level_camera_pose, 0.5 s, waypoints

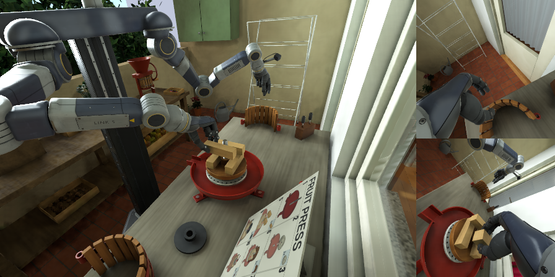R -23 361 539, 39 92 -5, 50 -17 85, 23, tips 15 26 124, 24 64 125, 6 66 125, -10 42 56, -22 42 51. L 285 371 1034, 8 97 -21, -48 -14 -86, 39, tips 15 -19 124, 23 -74 125, 7 -74 126, -10 -40 66, -22 -39 60. Base. Camera 563, -4 53 85, 100 8 0
R494590385539592495550483585023t500500500i500500500m500500500r500500500l500500500 L571593509508597479452486414039t500500500i500500500m500500500r500500500l500500500 B500500500

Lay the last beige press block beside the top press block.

R494594386540591495550483585009t501519495i499492498m500492497 L571593508508598479452486414040t500499500
